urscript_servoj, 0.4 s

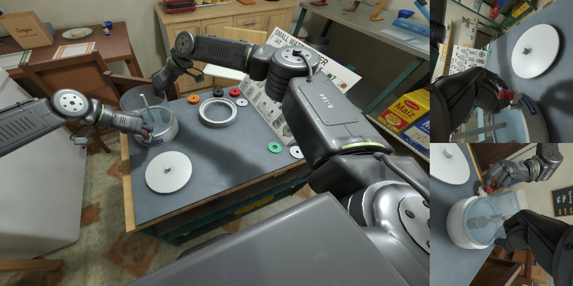R joints 92 23 -95 61 125 -54 -87, 652 -36 159, 41 11 -90, -26 97 0, 0, tips 12 33 104, 19 43 105, 7 43 105, -8 36 47, -18 35 43. L joints 88 41 -97 92 122 -50 -91, 535 72 113, 37 -20 -91, 48 88 0, 15, tips 12 -26 103, 21 -54 105, 1 -53 104, -8 -34 49, -18 -33 44. Torso joints 693. Base. Head -22 54. Camera 123 -27 534, 55 -22 -81, -37 -93 0
servoj([1.6029, 0.3977, -1.6612, 1.0628, 2.1802, -0.9409, -1.5150]) # right
rq_move(255) # right
set_thumb([0.012, 0.033, 0.104]) # right
set_index([0.019, 0.043, 0.105]) # right
set_middle([0.007, 0.043, 0.105]) # right
set_ring([-0.008, 0.036, 0.047]) # right
set_little([-0.018, 0.035, 0.043]) # right
servoj([1.5407, 0.7238, -1.6936, 1.6084, 2.1321, -0.8803, -1.5905]) # left
rq_move(209) # left
set_thumb([0.012, -0.026, 0.103]) # left
set_index([0.021, -0.054, 0.105]) # left
set_middle([0.001, -0.053, 0.104]) # left
set_ring([-0.008, -0.034, 0.049]) # left
set_little([-0.018, -0.033, 0.044]) # left
set_torso([0.693])
set_base([0.000, 0.000, 0.0000])
set_head([-0.3789, 0.9374])

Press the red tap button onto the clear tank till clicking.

servoj([1.6010, 0.3930, -1.6602, 1.0529, 2.1820, -0.9454, -1.5196]) # right
set_thumb([0.013, 0.058, 0.092]) # right
set_index([0.017, 0.032, 0.099]) # right
set_middle([0.004, 0.032, 0.099]) # right
set_ring([-0.008, 0.036, 0.046]) # right
set_little([-0.018, 0.036, 0.043]) # right
servoj([1.5282, 0.7183, -1.6938, 1.5978, 2.1311, -0.8778, -1.5999]) # left
rq_move(254) # left
set_thumb([0.019, -0.069, 0.076]) # left
set_index([0.016, -0.029, 0.094]) # left
set_middle([0.004, -0.031, 0.092]) # left
set_ring([-0.008, -0.035, 0.048]) # left
set_little([-0.018, -0.035, 0.043]) # left
set_base([0.000, 0.000, -0.0001])
